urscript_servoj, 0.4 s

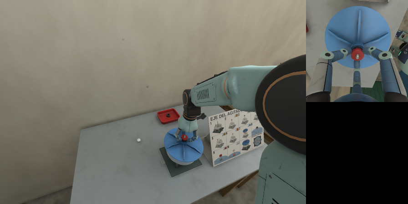R joints 1 11 112 0 49 -167, 420 -8 196, 1 -1 -100, -97 23 -1, 32, tips 0 -24 146, 21 12 147, -21 12 147. Torso joints 278. Base. Camera 58 200 721, 79 -9 -61, -12 -99 0
servoj([0.0142, 0.1942, 1.9567, -0.0053, 0.8480, -2.9205])
rq_move(198)
set_thumb([0.000, -0.024, 0.146])
set_index([0.021, 0.012, 0.147])
set_middle([-0.021, 0.012, 0.147])
set_torso([0.278])
set_base([0.000, 0.000, 0.0000])

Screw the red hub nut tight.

rq_move(232)
set_thumb([0.000, -0.014, 0.143])
set_index([0.009, 0.006, 0.142])
set_middle([-0.009, 0.005, 0.142])
